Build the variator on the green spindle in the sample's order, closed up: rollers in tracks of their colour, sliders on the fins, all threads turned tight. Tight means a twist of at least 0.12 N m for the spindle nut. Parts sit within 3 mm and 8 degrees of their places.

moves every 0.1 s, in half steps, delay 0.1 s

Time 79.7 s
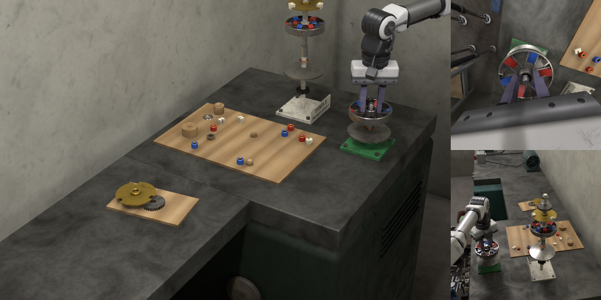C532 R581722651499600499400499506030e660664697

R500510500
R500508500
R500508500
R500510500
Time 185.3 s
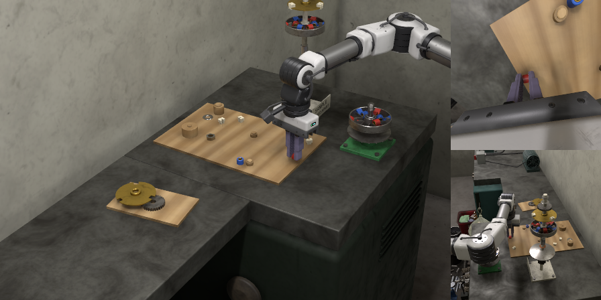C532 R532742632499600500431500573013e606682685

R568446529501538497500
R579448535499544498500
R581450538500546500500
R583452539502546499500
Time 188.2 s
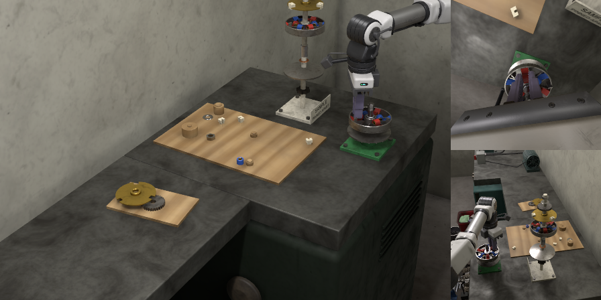C532 R573725651500600500501500600013e651671698

hold
hold
hold
hold
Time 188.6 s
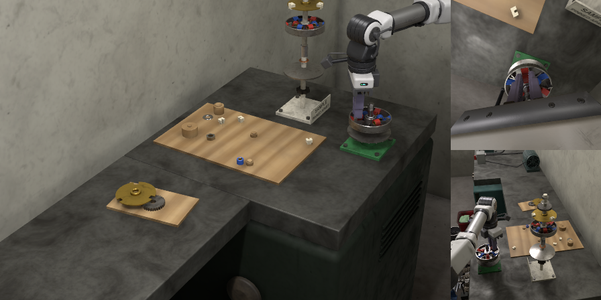C532 R573725651500600500501500600013e651671698

hold
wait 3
R500498500
R500496500
R502496499498504501500
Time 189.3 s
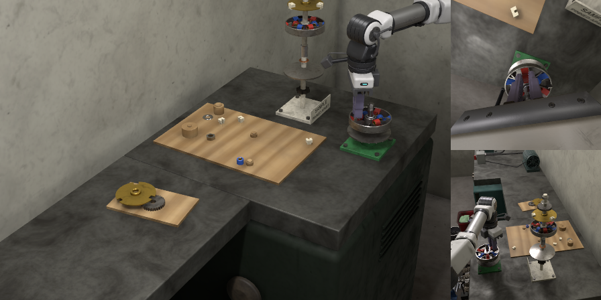C532 R573725651500600500501500600013e651671698

R501498497498506501500
R501502497
R500506500
R500508500
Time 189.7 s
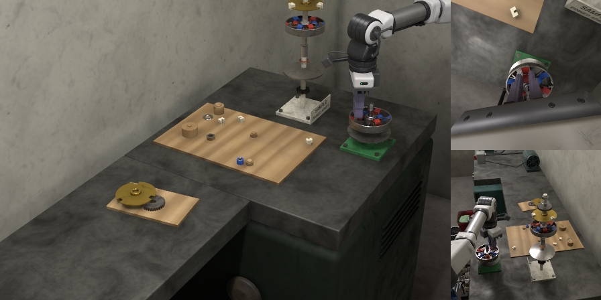C532 R574725651499600500504500600013e651671698

R500506500
R500500500
hold
hold
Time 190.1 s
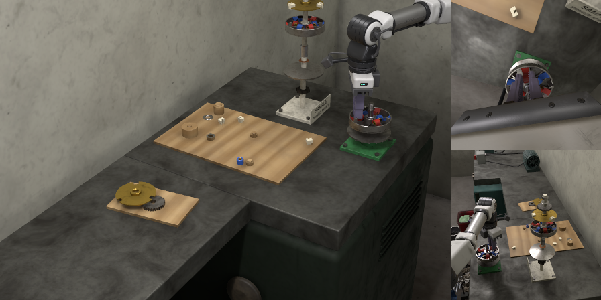C532 R574725651499600500504500600013e651671698

hold
hold
hold
hold
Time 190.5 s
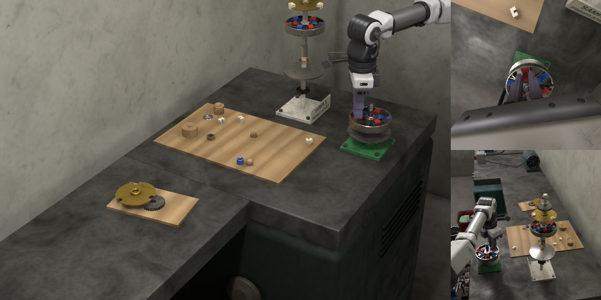C532 R574725651499600500504500600013e651671698

hold
R501500502
R501498502
R500496500
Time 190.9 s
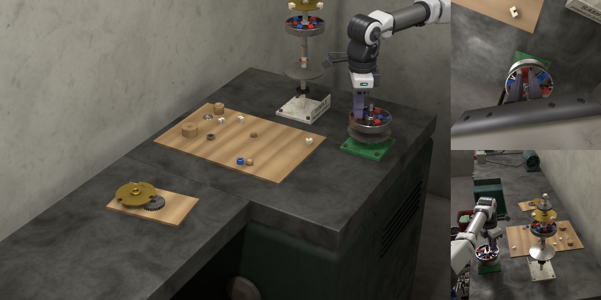C532 R574725651499600500504500600013e651671698

R500496500501500497500
R501500502
R501504502
R500506500
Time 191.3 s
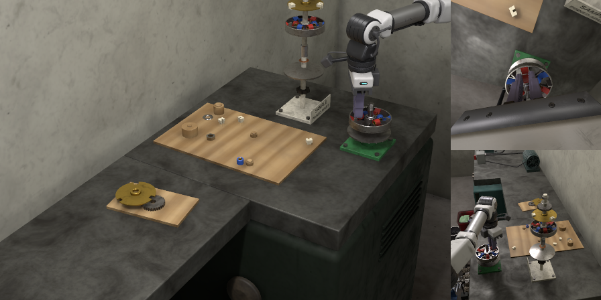C532 R574725651501600500504500600013e651670698

R500506500
R500506500
R500500500
hold
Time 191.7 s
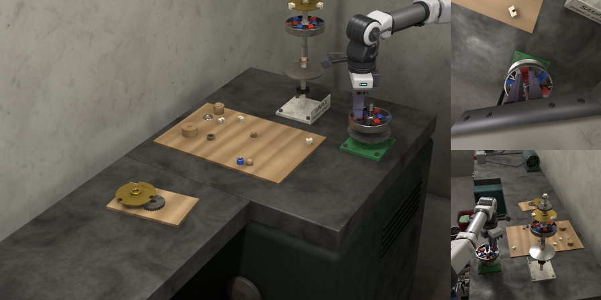C532 R574725652500600500504500600013e651670698

hold
hold
hold
hold
